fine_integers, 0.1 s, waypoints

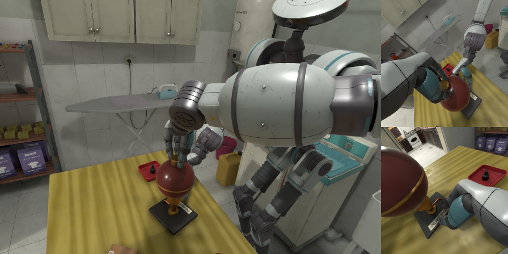R 579 133 35, 19 74 -65, 86 -45 -26, 12, tips 21 35 153, 23 80 155, 9 54 93. L 612 184 249, 0 0 -100, -7 100 0, 27, tips 21 -32 153, 30 -79 155, 6 -80 154. Camera 777 709 639, -31 -83 -45, -95 31 9
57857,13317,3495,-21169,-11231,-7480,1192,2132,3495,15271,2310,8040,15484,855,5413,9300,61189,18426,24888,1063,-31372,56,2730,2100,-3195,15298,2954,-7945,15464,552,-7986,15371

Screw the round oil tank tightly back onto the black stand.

57801,13360,1076,-21391,-11096,-6889,2887,2120,3427,15270,1342,11279,15447,881,5365,9256,61569,18615,24502,-2634,-31215,-72,1278,2562,-6885,13991,2899,-5384,14473,679,-6908,14973
